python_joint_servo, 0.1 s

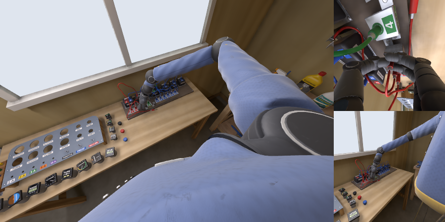R joints 78 36 -109 102 -42 -19 -16, 758 -51 55, 24 32 -92, -94 31 -14, 0, tips 0 -10 157, 15 -1 156, -15 15 161. Torso joints 915. Base. Head -24 57. Camera 123 -35 867, 50 -22 -84, -40 -92 0
arm.servo_j([1.355, 0.621, -1.895, 1.777, -0.735, -0.324, -0.280])
arm.gripper.move(0.000)
arm.move_thumb(0.000, -0.010, 0.157)
arm.move_index(0.015, -0.001, 0.156)
arm.move_middle(-0.015, 0.015, 0.161)
torso.move(0.915)
base.move(0.000, 0.000, 0.000)
head.move(-0.411, 0.988)

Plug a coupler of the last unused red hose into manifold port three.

arm.servo_j([1.356, 0.621, -1.896, 1.779, -0.739, -0.325, -0.277])
arm.move_thumb(0.000, 0.005, 0.146)
arm.move_index(0.015, -0.007, 0.151)
arm.move_middle(-0.015, -0.005, 0.151)
head.move(-0.409, 0.987)
